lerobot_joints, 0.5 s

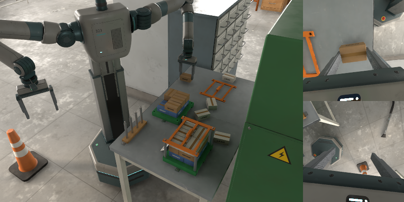R joints -7 112 -5 131 -81 66 -140, 382 -464 283, 0 0 -100, 0 -100 0, 128. L joints 79 115 -131 134 -127 52 -25, 146 532 53, 0 0 -100, -83 -56 0, 83. Torso joints 808. Base. Camera 1507 -358 1070, -73 32 -61, 43 90 -4
{"right_j1.pos": -7.2, "right_j2.pos": 111.6, "right_j3.pos": -5.5, "right_j4.pos": 131.2, "right_j5.pos": -81.4, "right_j6.pos": 66.3, "right_j7.pos": -140.3, "right_grip.pos": 100, "left_j1.pos": 78.9, "left_j2.pos": 114.9, "left_j3.pos": -130.6, "left_j4.pos": 134.1, "left_j5.pos": -127.2, "left_j6.pos": 52.2, "left_j7.pos": -25.3, "left_grip.pos": 65, "t1.pos": 807.8, "forward.pos": 0.0, "left.pos": 0.0, "turn_left.pos": 0.0}

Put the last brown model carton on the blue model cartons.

{"right_j1.pos": -7.2, "right_j2.pos": 111.6, "right_j3.pos": -5.5, "right_j4.pos": 131.2, "right_j5.pos": -81.4, "right_j6.pos": 66.3, "right_j7.pos": -140.4, "right_grip.pos": 100, "left_j1.pos": 84.5, "left_j2.pos": 107.8, "left_j3.pos": -115.3, "left_j4.pos": 138.8, "left_j5.pos": -112.9, "left_j6.pos": 68.9, "left_j7.pos": -4.0, "left_grip.pos": 57, "t1.pos": 807.6, "forward.pos": -0.1, "left.pos": 0.1, "turn_left.pos": 0.0}
